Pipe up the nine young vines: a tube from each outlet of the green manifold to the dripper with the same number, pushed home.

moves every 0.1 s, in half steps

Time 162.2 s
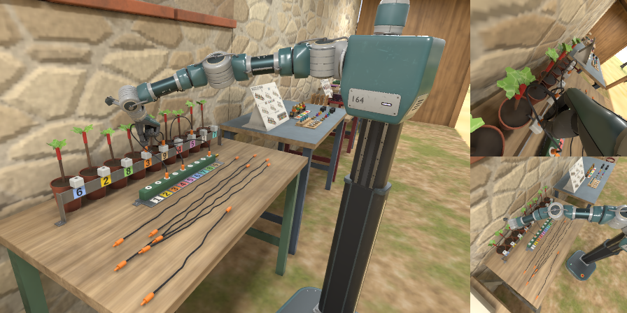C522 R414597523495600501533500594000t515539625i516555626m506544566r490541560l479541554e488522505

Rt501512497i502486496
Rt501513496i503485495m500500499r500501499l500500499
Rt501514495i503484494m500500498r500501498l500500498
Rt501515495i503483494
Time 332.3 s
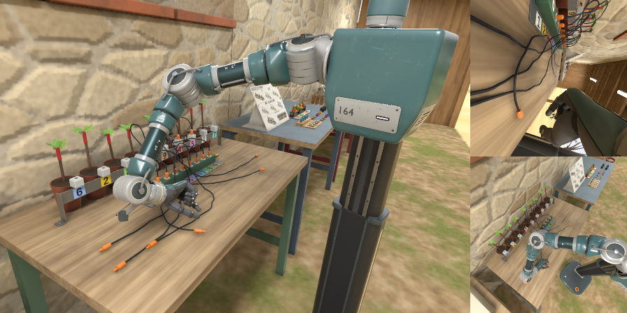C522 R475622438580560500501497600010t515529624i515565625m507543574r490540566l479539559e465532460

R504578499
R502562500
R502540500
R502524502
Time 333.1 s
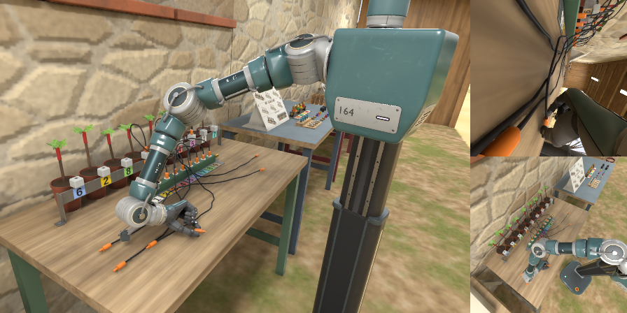C522 R475637438580560499503497600009t513530624i515564625m507543574r490540566l479539559e468542452

Rt503513497i502488497m500500497r500500497l501500497
R504502499t503512497i502488497m500500497
Rt502512496i502486496m500500497r500500497l501501497
Rt502511496i502486495m500500497r500500497
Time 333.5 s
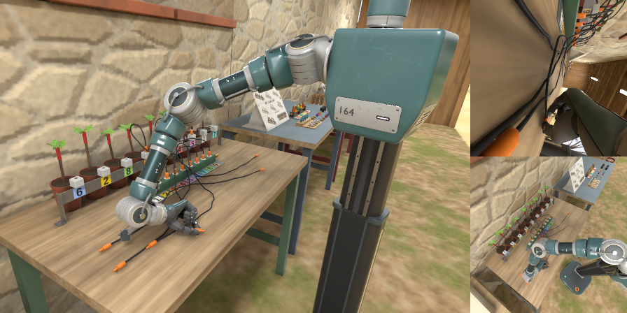C522 R475637438580560500503497600000t514537623i516561625m507543571r490540563l479539556e468542452

Rt502512496i503485495m500500497l500500498
R504500499m500500497r500500497l500500498
R504494499m500500497l500500498
R502484500i503484494m500500497r500501497l500501498
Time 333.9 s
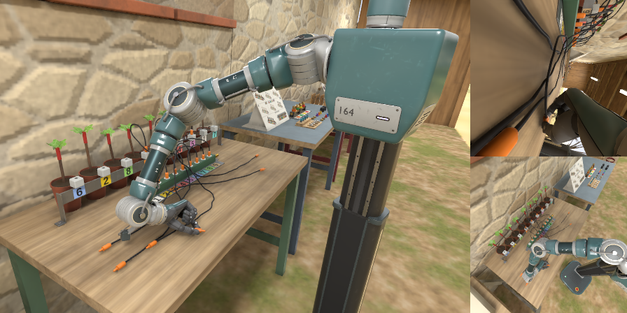C522 R475637438580560500502497600000t514537623i517560625m507544567r490540559l479540553e468542453

R500466502499500504500t502512496m500500497l500501498
R495450507500500510500t501508498i500490497m500500497r500501498
R486436519500500520500t501503499i500495498m500501498l500501499
R476426532501500533500t501504499i500495499r499501499l500501499
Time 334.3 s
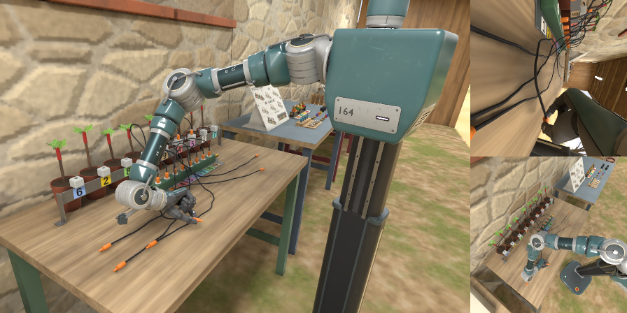C522 R472626441573568500503497600001t514536623i516559624m507544563r490541557l478541551e466534461

R466422544502500549500t502506498
R458424552502500559500t501506499r500501499
R453426559499500566500t501507498i501493498r500502499
R453426561499500566500t501505499i501495498
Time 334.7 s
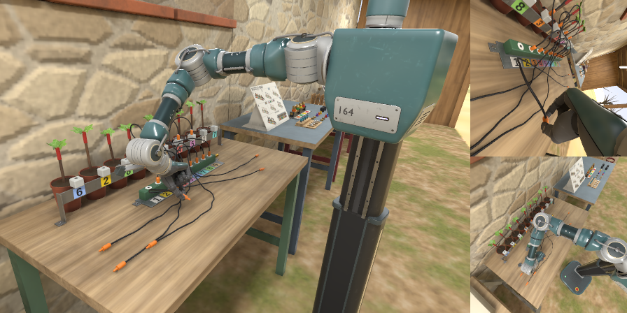C522 R463613450543590500504498600001t515536624i516560625m507544563r490542556l478542551e470518482

R451432561500502567500t501506498i501494498
R448438564502502567500t501507498i501493498
R443450569502502567500t501509497i501491497
R438462576504502567500t501507498i501493498
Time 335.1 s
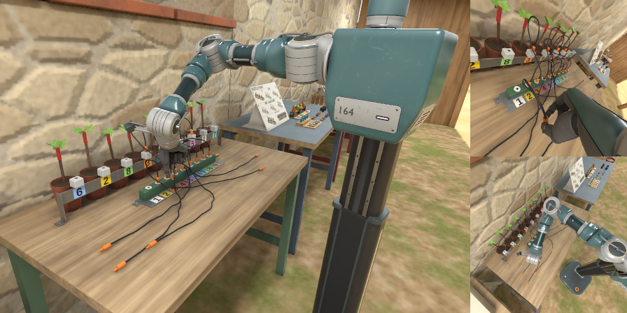C522 R448600466491600500506501600001t514536623i516559625m507544563r490543556l478542551e483509500

R431478582504502569500t501509497i501491497e549484549
R428490585506502566500t501510497i501489497e538490535
R432506577506502558500t502512496i502488496e518496517
R442524565504502550500t502514495i502486495
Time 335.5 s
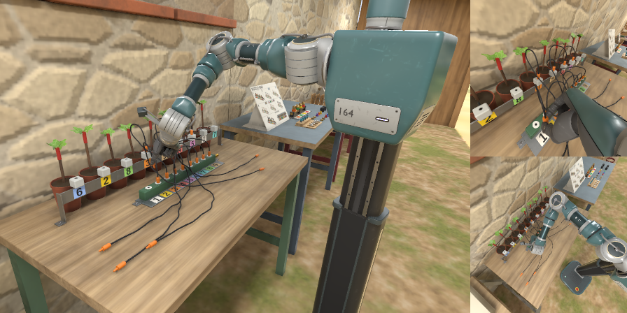C522 R431599483449586503507500600000t514536623i516559625m507544563r490543556l478542551e491507507

R460548545503500536500t502515495i503484494
R477564527503500522500
R490570512502500510500
R497568505t502515495
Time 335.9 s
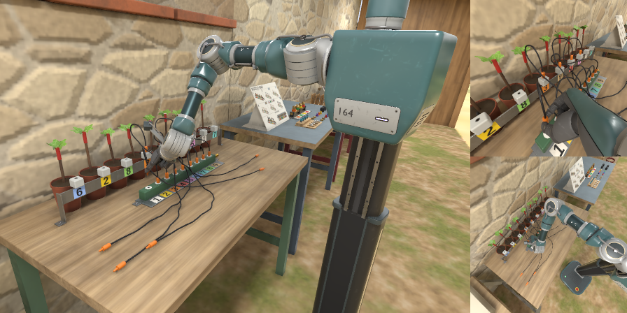C522 R426611488437578504507500600000t514536623i517559625m507544563r490543556l478542551e485510501

R502552500
R504534499
R504516501t502513495i501487495m500501499
R504504501t501507498i500492498
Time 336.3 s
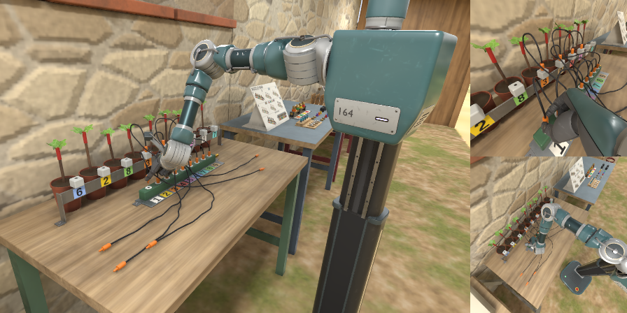C522 R426618488437578504507500600000t514536623i516559625m507545563r490543556l478542551e480514497

Rt501506498i500494498
Ri501494498m500500501
hold
hold
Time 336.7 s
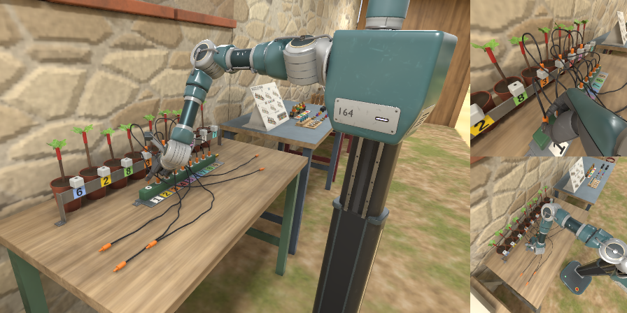C522 R426618488437578504507500600001t514536624i516559625m507545563r490543556l478542551e480514497

R502504500
R502510500500500498500
R502512498
R502508500500500498500
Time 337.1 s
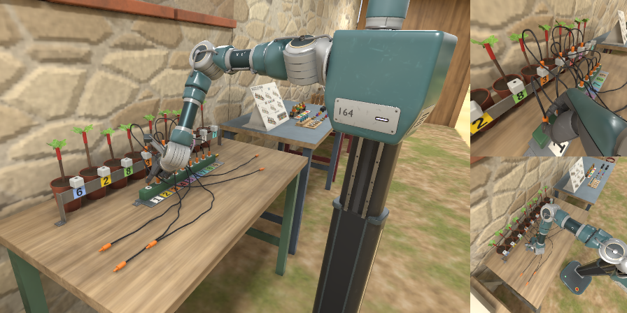C522 R426620488438578504507500600001t514536624i516559625m507545563r490543556l478542551e479515495

R502506500
R502506500
R504506499
R504506499
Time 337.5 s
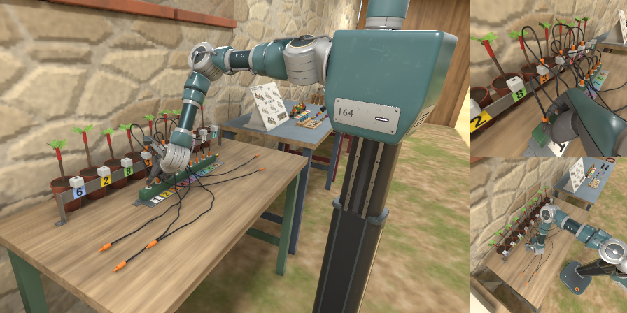C522 R426621488438579504507500600001t514536624i516559625m507545563r490543556l478542551e479515495

R502506500
R502506500
hold
hold
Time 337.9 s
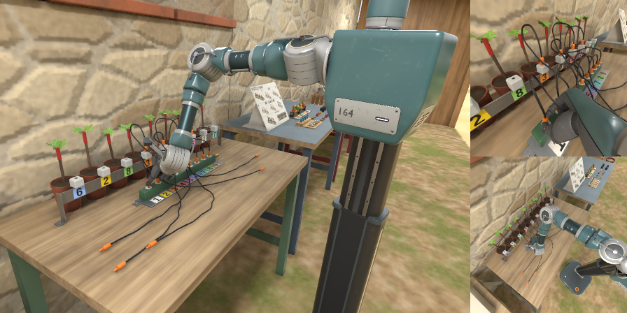C522 R426622488438579504507500600001t515536624i516559625m507545563r490543556l478542551e478516494

Rt501508498i501492498
R502500502t501510497i501490497
Rt501514495i502486495
Rt503522491i504478490
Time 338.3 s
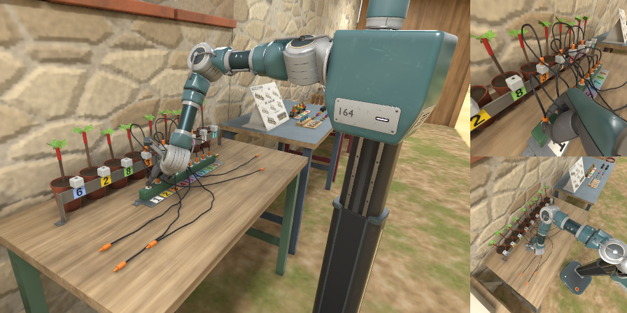C522 R426622488438579504507500600001t515536623i516559625m507545563r490543556l478542551e478516494

R504502499t503527488i505474487
R504504499t503523490i504477489
R504506501t502519493i500481492m500500499
R504510499t504522491i503479490
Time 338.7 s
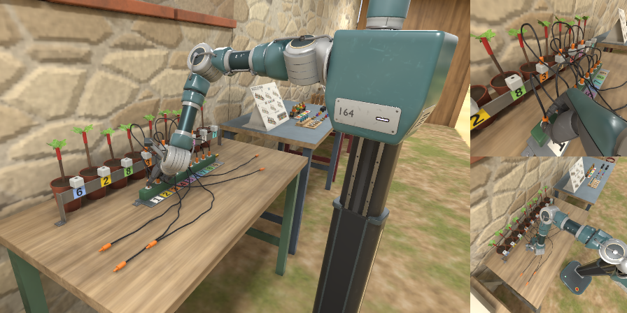C522 R426623488438578504507500600000t515537623i516558624m507545563r490543556l478542551e478516493

R506512499t504525489i505476489
R504512499t503527488i505475488
R502508498500500498500
R500502498t501527488
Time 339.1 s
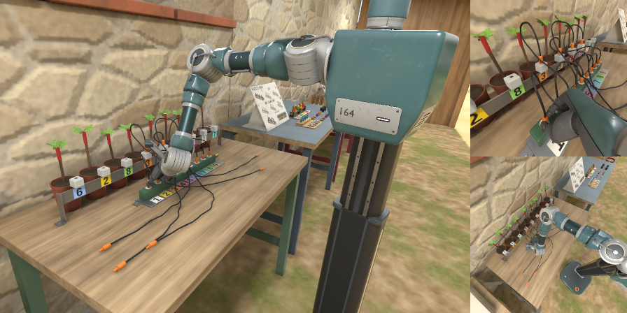C522 R426624488438579504507500600000t517537624i516558624m507545562r490543556l478542551e477517493

R500498498
R500496498
hold
hold
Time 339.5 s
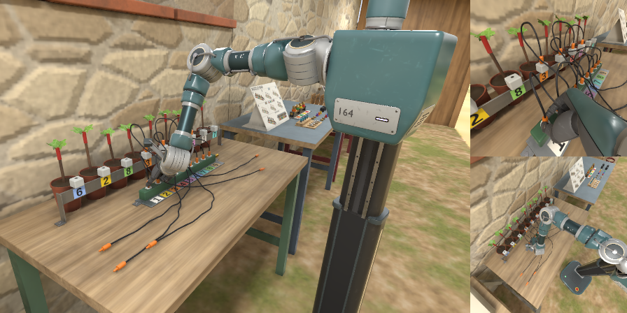C522 R426623488439579504507500600000t515536624i516558624m507545562r490543556l478542551e478517493

Rt501520492i503482493
Rt500512496i502490497r500500499
Rt500509497i501492497
Rt500503499i501497499r500500499
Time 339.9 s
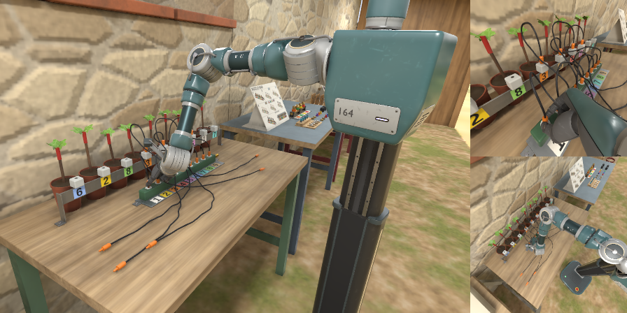C522 R426623488439579504507500600001t515536624i516559625m507545562r490543556l478542551e478517493

R502496500500500498500t500499500i500499500r500500501
R502496500499500496500i500500499
R500494500500500492500t500499500i499501500
R498488500499500478500t501498500i500502500
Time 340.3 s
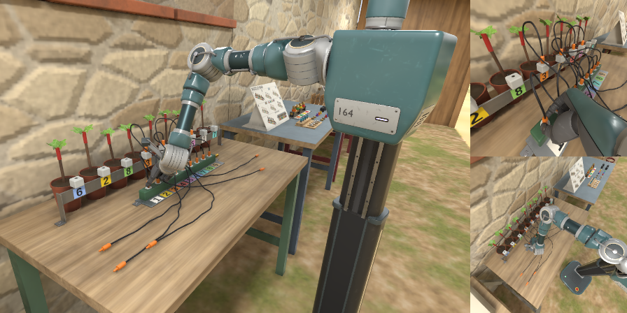C522 R426623488443582504507500600004t515534624i516560625m507545562r490543556l478542551e478516494

R496480503498500462500i500502500r500500499
R493476504495500448500t501498500
R491478504496500442500i500499500
R490482502494500444500i500499500
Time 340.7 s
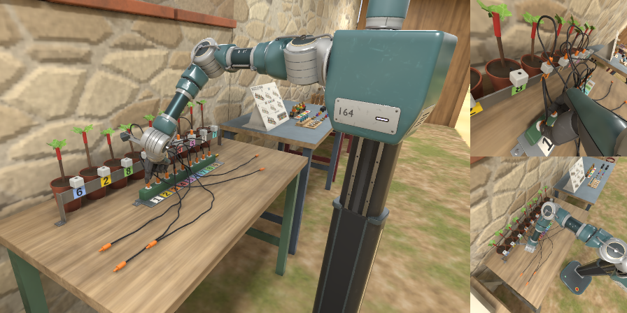C522 R425619489477597502508500600006t516532624i516561625m507545562r490543556l478542551e480513497

R492488500496500452500t500498500i500501500m500499505r500500503l500498504
R498494498498500470500m500499504r500499504l500499503
Ri499503500m499499508r500498507l501498506
R504498501500498498500m499500505r500499504
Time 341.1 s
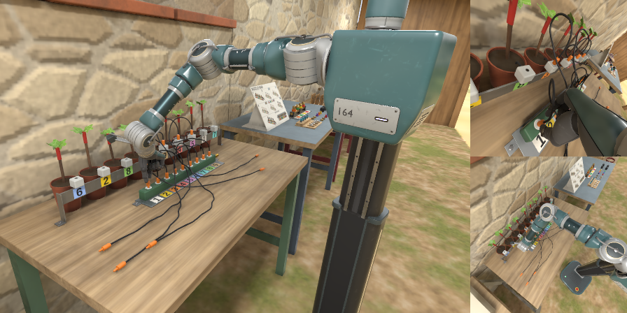C522 R425618488495600500508500600008t515530624i515563625m507544568r490541561l478540555e478514494

R504498501r500501504l500500503
Rm500500502r500500502l500500502
Rt499502500i500499500m500500504r500499503l500500503
Rt499504500i500497500
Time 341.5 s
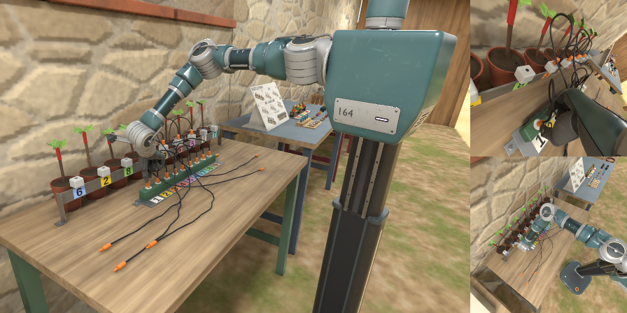C522 R425618488495600500507500600008t515531624i515564625m506544572r490541565l478539559e478514495

R502498498m500500503r500499502
Rt500503500i500497500
Rt500503500i500497500
Rt500503500i500497500
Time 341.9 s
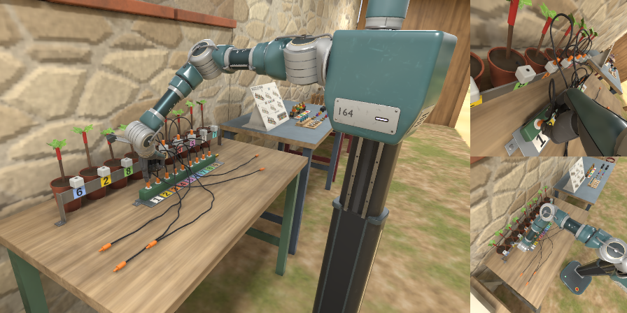C522 R425618488495600500507500600002t515535624i516561625m506543574r490540566l478539560e478514494

R504500499t500503500i500496500
R504502499t500503500i500496500
R504504499t500503500i500496500
R502508500t500504500i500496500
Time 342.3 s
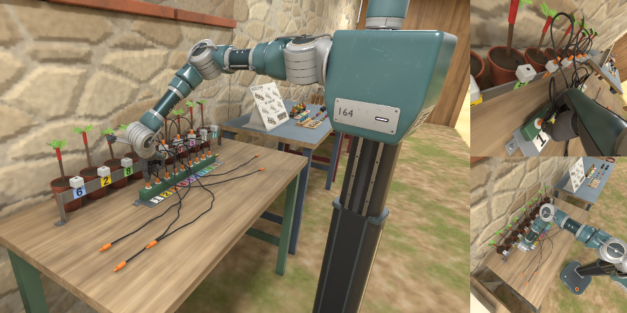C522 R425619488495600500507500600000t515538624i516556625m506544574r490540566l478539560e478514494

R502510500i500496500
R504510499t500501499i500498499
R504508499t501507498i501493498m500500499r500500499l500500499
Rt501508497i502492497m500500497r500500497l501500497
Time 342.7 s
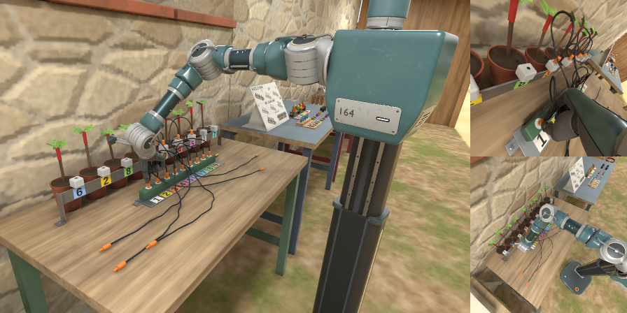C522 R425620488494600500507500600000t515538624i516555625m506544574r490540566l478539560e478514493

Ri501492498
Rm500500497r500500497
Rm500500497r500500497l500500498
R504508497e489502488
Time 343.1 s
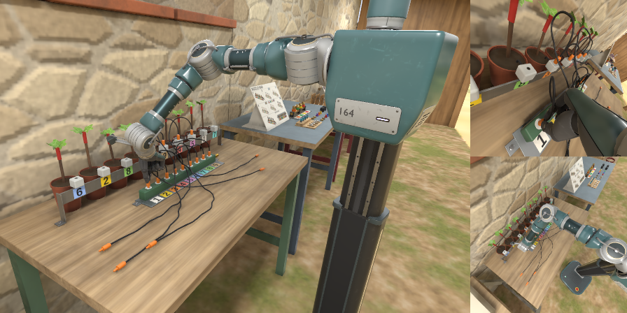C522 R425620488494600500507500600000t515537624i516555626m506544570r490540562l479540556e478514493

R503512495m500500497r500501498l500500498
R503518493
R503522495
R503524495
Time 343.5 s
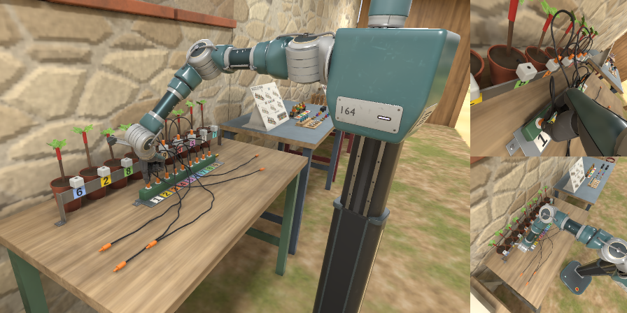C522 R425620488494600501507500600000t515537624i516555626m506544568r491541560l479540555e477514492

R503526495
R503526495
R503514493
R503500495
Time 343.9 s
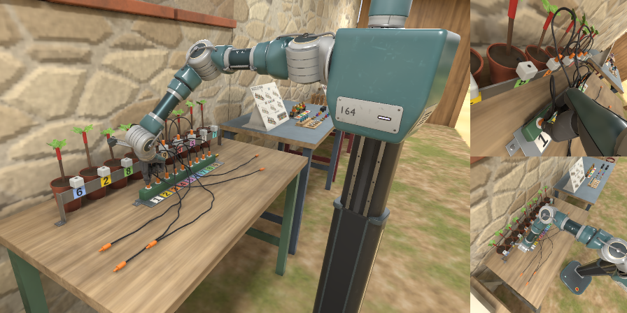C522 R425621488494600501507500600000t515538624i516555626m506544568r491541560l479539555e476515491

R502486498
R502484498
Rr499501499l500501499
Rt501508498
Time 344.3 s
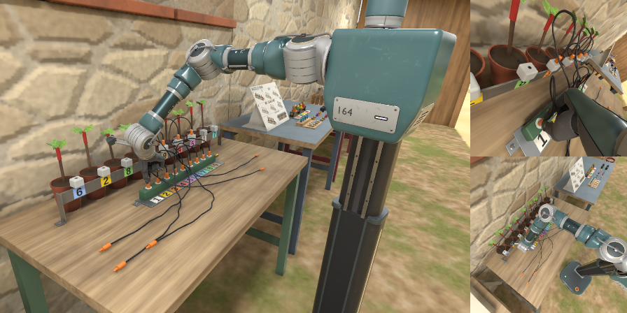C522 R425620488495600500507500600000t515539624i516555626m506544568r490541560l479540555e477514493

hold
Rm500500499
R504492499r500500499
Rt501505498i501493497
R504494499t501499500i500500499m500500502r500500502l500500502
R504490499t500492500i499507499r500498504l500499504
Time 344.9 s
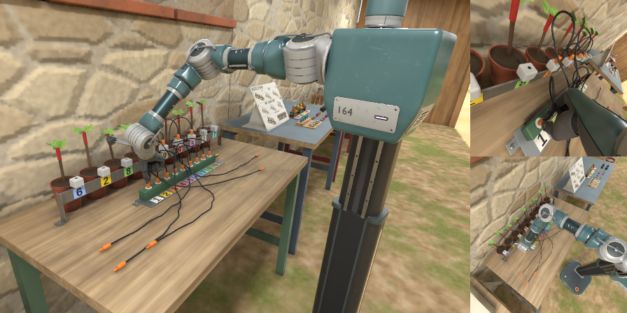C522 R425620488495600500507500600000t515538624i516556626m506544568r490542560l478540555e477514493

R504482499t500490501i499509500m500500507r500497504
R507474496500498498500t500491500i499509500r500498504l500500502
R515468493500494492500t500495500i499505500r500500502l501500502
R531464481501488484500
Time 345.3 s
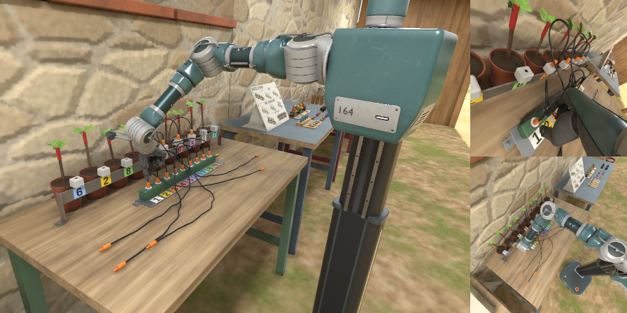C522 R427614487498600500504500600010t515529624i515565625m507544574r490539565l478540558e479512496

R550466465501478473500r500501501
R569474451504470460500r500501501l500499501
R585484439508462451500
R594494431512458449500r500500501
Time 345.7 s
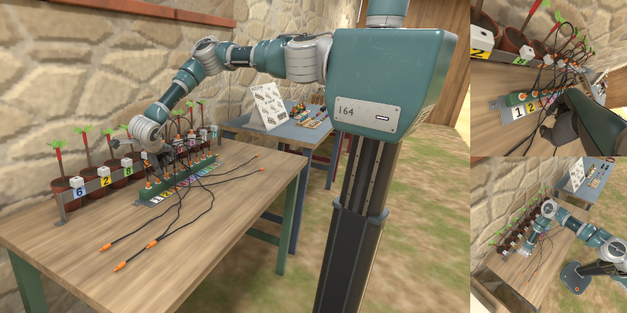C522 R442609476526596507481498598011t515529624i515565625m507544574r490540566l478539560e480511497

R596500429516458448500
R597506427520458449500
R599512426522458448500e451534420
R594516431525462454500
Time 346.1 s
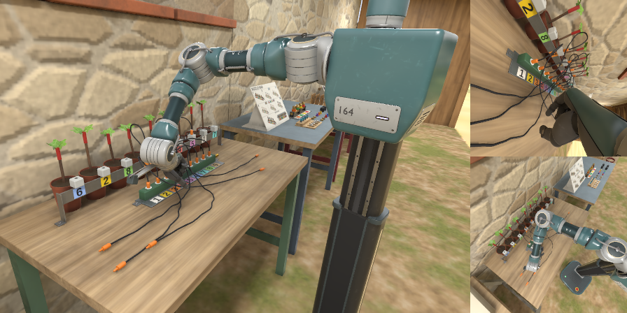C522 R463610462553578533451497587011t515529624i515565625m507544574r490540566l478539560e472516485

R583516438524466460500
R569514451520472469500
R550510467514480479500
R531504483510490488500
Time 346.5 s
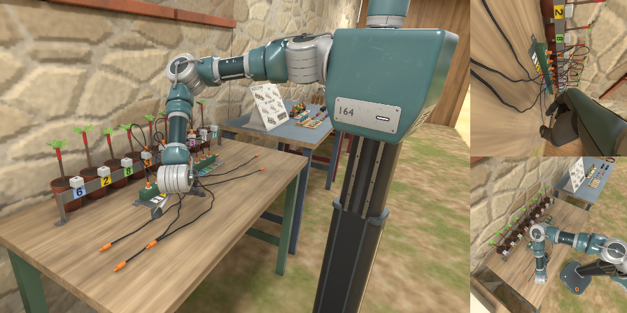C522 R476612454559562553435497576011t515529624i515565625m507544574r490540566l478539560e466524469

R513502493
R504500499
hold
hold
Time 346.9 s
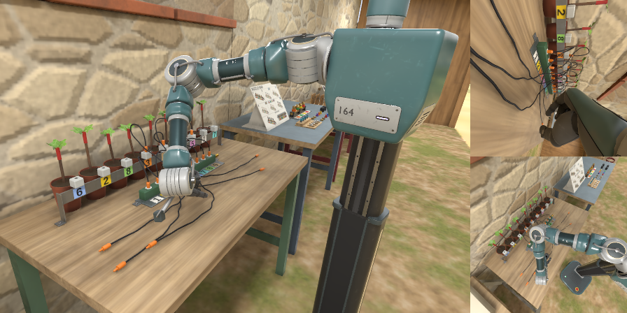C522 R477612454559560553435497576011t515529624i515565625m507544574r490540566l478539560e465525467

B498499500
B492498500
B484496500
B475493500
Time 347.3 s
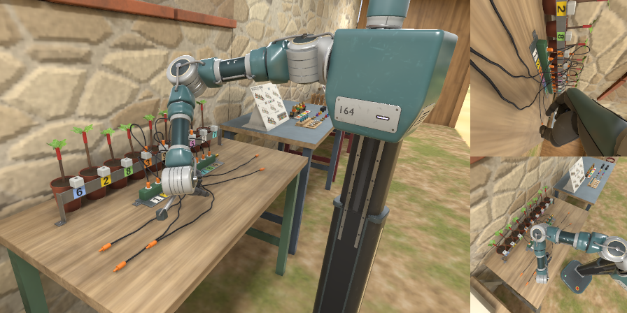C522 R479612457559560553435497576011t515529624i515565625m507544574r490540566l478539560e467525470

B467491500
B460489500
B453487500
B447485500
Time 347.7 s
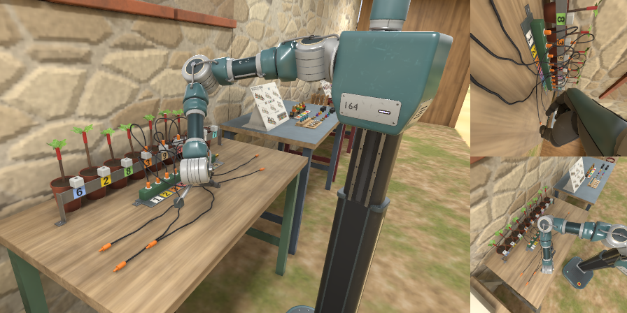C522 R487612473559560553435497576011t515529624i515565625m507544574r490540566l478539560e475525485

B441484500
B437483500
B434482500
B432481500
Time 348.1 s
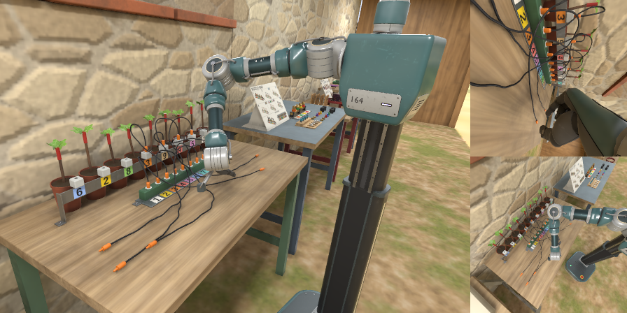C522 R501612497559560553435497576011t515529624i515565625m507544574r490540566l478539560e488525508

B430481500
B430481500
B431481500
B433481500
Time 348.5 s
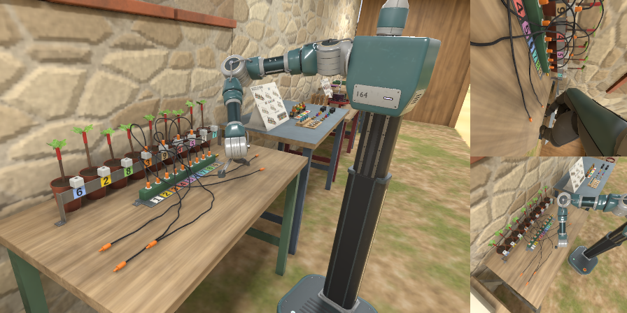C522 R515612524559561553435497576011t515529624i515565625m507544574r490540566l478539560e502525534

B435482500
B439483500
B443484500
B449486500
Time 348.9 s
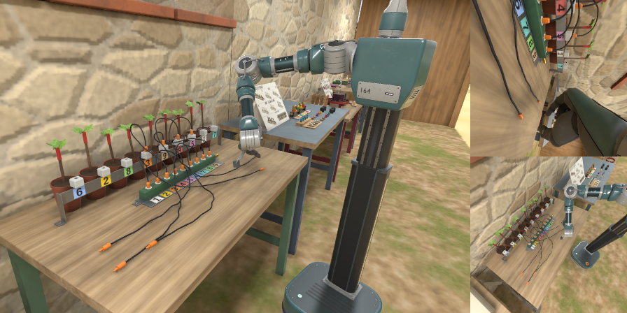C522 R528612547559561553435497576011t515529624i515565625m507544574r490540566l478539560e515525558

B456488500
B463490500
B470492501
B478494501
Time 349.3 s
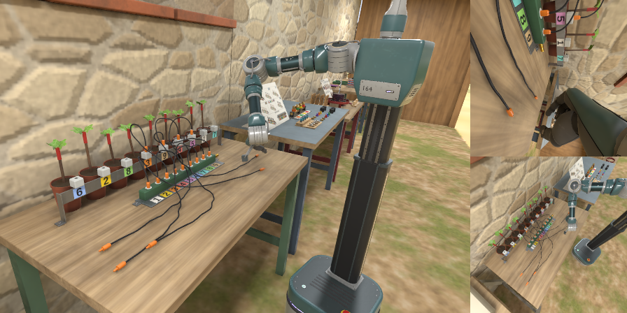C522 R535612560559561553435497576011t515529624i515565625m507544574r490540566l478539560e523525573

B487496500
hold
hold
hold
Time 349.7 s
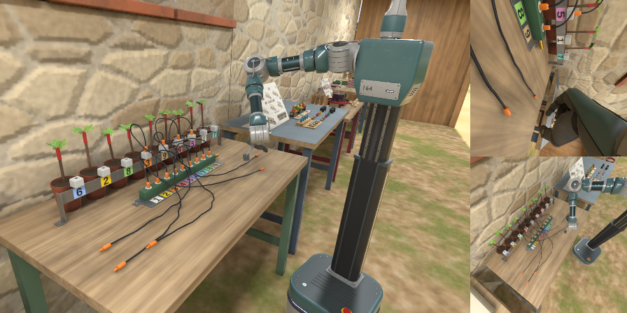C522 R536612562559561553435497576011t515529624i515565625m507544574r490540566l478539560e525525576

hold
hold
hold
hold
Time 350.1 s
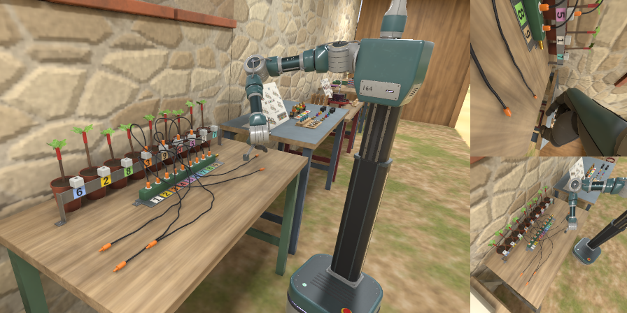C522 R536612562559560553435497576011t515529624i515565625m507544574r490540566l478539560e525525576

hold
hold
hold
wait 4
R502512500
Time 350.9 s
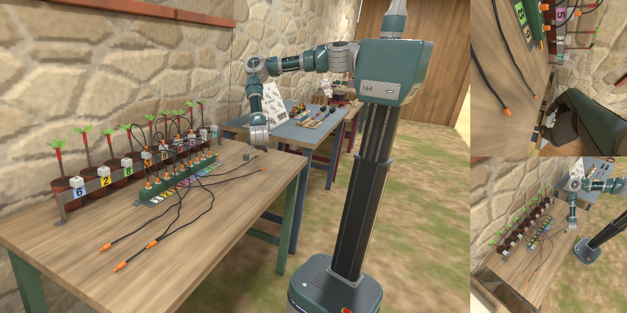C522 R536613562559560553435497576011t515529624i515565625m507544574r490540566l478539560e525525576

R504528499
R504552497
R503570495498498500500
R503576495
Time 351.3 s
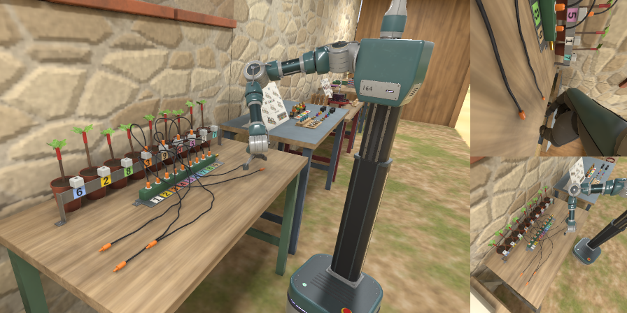C522 R536624561559560554434497575011t515529624i515565625m507544574r490540566l478539560e525531571

R503572495
R502558498
R502544500
R502528500
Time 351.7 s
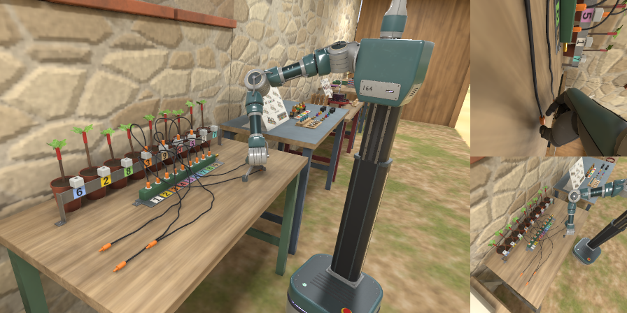C522 R536636561559560554434497575011t515529624i515565625m507544574r490540566l478539560e526539564

R502516500
R502506500
Rt502501500
Rt502503500i500498500
Rt502507499i501493499m500500498r500501498l501501498
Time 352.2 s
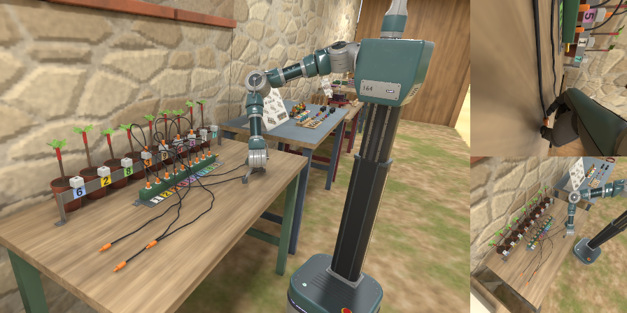C522 R536637560559561554434497575010t513529624i515565625m507544574r490540566l478539560e527540563

Rt503512497i502489497m500500497r500500497
Rt503517495i503483495m500500497l501500497
Rt503514495i503484494m500500497r500500497l501500497
Rm500500497r500500497
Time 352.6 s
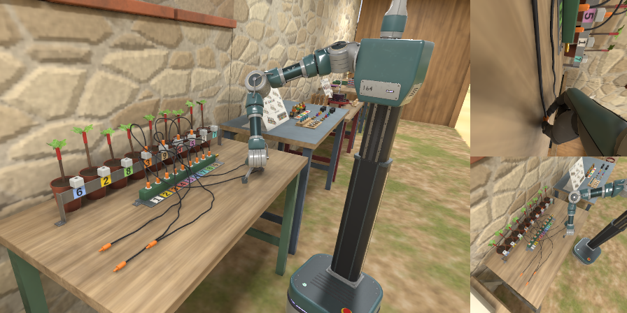C522 R536637561559561554434497575000t515537622i516560624m507544571r490540563l479539557e527540563

Rt502510497m500500497r500500497l500500498
R504494499m500500497r500500497l500500498
R504484499m500500497l500500498
R500468502498500502500t501509497i501489497m500500497r500501497l500501498
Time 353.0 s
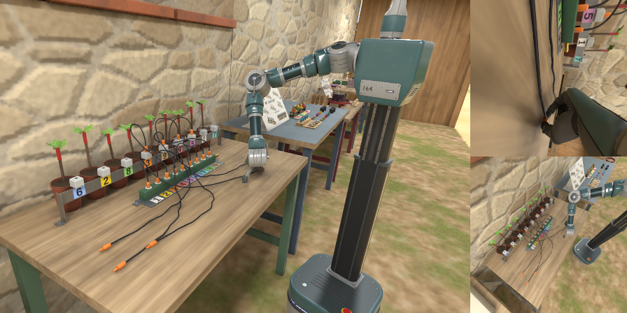C522 R536636560559561554434497575000t515536623i516559624m507544567r490540560l479539554e526539564

R495452507495502505500t500505499i500495499m500500497l500501498
R483436518488506513500t500503499i500497500m500500497l500501498
R471426528484510522500t500504499i501496499m500501498r500501499
R458418542476514534500l500501499
